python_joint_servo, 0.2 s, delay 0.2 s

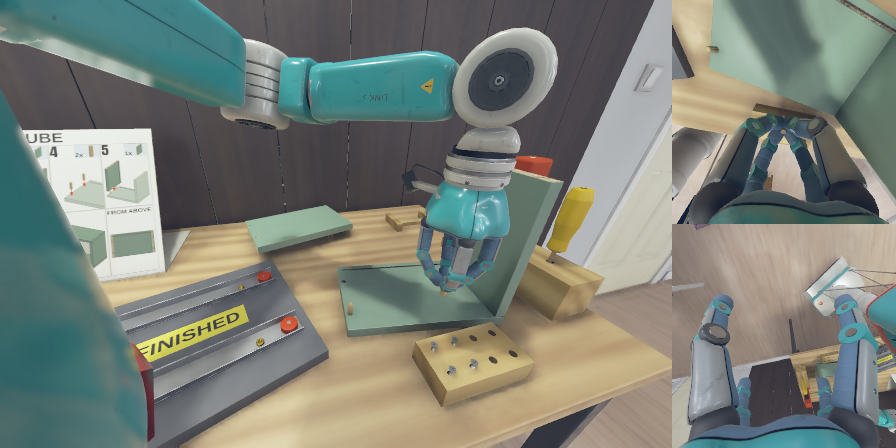R joints 9 147 4 84 -33 104 92, 306 -456 530, 0 0 -100, 0 100 0, 126, tips 0 -73 123, 72 0 123, 0 72 123, -72 0 123. L joints 68 42 -69 108 -104 90 107, 406 134 101, -1 1 -100, 88 48 0, 2, tips 0 7 123, 7 0 123, 0 -8 123, -8 0 123. Torso joints 447. Base. Head 46 26. Camera 141 66 292, 63 65 -43, 72 -70 0
right.servo_j([0.157, 2.562, 0.064, 1.467, -0.582, 1.820, 1.614])
right.gripper.move(0.126)
right.move_thumb(0.000, -0.073, 0.123)
right.move_index(0.072, 0.000, 0.123)
right.move_middle(0.000, 0.072, 0.123)
right.move_ring(-0.072, 0.000, 0.123)
left.servo_j([1.181, 0.724, -1.196, 1.889, -1.811, 1.579, 1.859])
left.gripper.move(0.002)
left.move_thumb(0.000, 0.007, 0.123)
left.move_index(0.007, 0.000, 0.123)
left.move_middle(0.000, -0.008, 0.123)
left.move_ring(-0.008, 0.000, 0.123)
torso.move(0.447)
base.move(0.000, 0.000, 0.000)
head.move(0.799, 0.448)

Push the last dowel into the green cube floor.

left.servo_j([1.041, 0.994, -1.144, 2.032, -1.819, 1.521, 1.960])
left.gripper.move(0.000)
left.move_thumb(0.000, -0.004, 0.115)
left.move_index(-0.011, 0.000, 0.112)
left.move_middle(0.000, 0.010, 0.112)
left.move_ring(0.010, 0.000, 0.111)
head.move(0.797, 0.448)
